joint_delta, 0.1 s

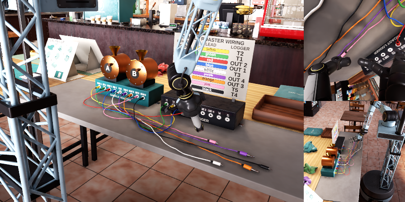R joints 67 82 19 114 -16 -34 -95, 510 -336 88, 53 -7 -85, 63 70 34, 17, tips 0 -21 158, 30 120 161, 0 19 160, -30 123 159. Torso joints 825. Base. Camera -429 -820 586, 73 58 -36, 62 -78 3

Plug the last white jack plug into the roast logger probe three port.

R459484468517630440531499t500500500i500505496m500500500r500502498 B500500500
